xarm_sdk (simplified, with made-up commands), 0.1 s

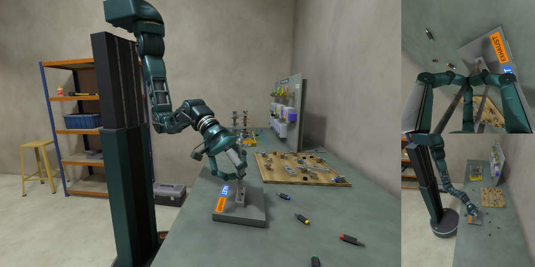R 524 -262 111, 50 5 -87, -52 81 -25, 10, tips 0 -14 136, 10 6 136, -13 7 134. Base. Camera 614 -756 342, -37 91 -20, 93 37 -3
arm.set_servo_cartesian([523.7, -261.9, 111.2, -163.6, 25.3, -140.3])
arm.set_gripper_position(58)
arm.move_thumb(0.0, -13.9, 136.0)
arm.move_index(10.0, 5.8, 135.9)
arm.move_middle(-12.6, 7.3, 134.3)
base.move(0.0, 0.0, 0.0)

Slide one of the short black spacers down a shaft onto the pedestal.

arm.set_servo_cartesian([524.6, -261.4, 83.1, -163.5, 25.3, -140.2])
arm.set_gripper_position(45)
arm.move_thumb(0.0, -12.8, 135.1)
arm.move_index(8.7, 4.2, 135.2)
arm.move_middle(-12.6, 7.3, 135.3)
base.move(0.1, 0.0, 0.0)
